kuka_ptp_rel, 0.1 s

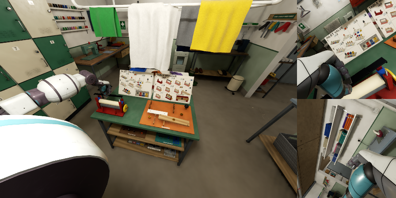R joints -28 20 50 136 53 -12 87, 397 -561 411, 91 39 15, 39 -92 3, 119, tips 21 -14 152, 30 130 154, 6 130 155. L joints -32 71 44 94 65 -51 18, 495 807 211, 1 0 -100, -91 -41 -1, 17, tips 21 -39 153, 30 -76 155, 6 -76 154. Torso joints 540. Base. Head 37 39. Camera 134 53 750, 62 47 -63, 61 -79 0

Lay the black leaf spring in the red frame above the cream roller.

R: PTP_REL {A1 0.09, A2 -0.02, A3 -0.03, A4 0.01, A5 -0.06, A6 -0.09, A7 0.00}
L: PTP_REL {A1 0.03, A2 0.04, A3 -0.08, A4 -0.15, A5 0.09, A6 0.07, A7 -0.11}
L: GRIP(1.2)
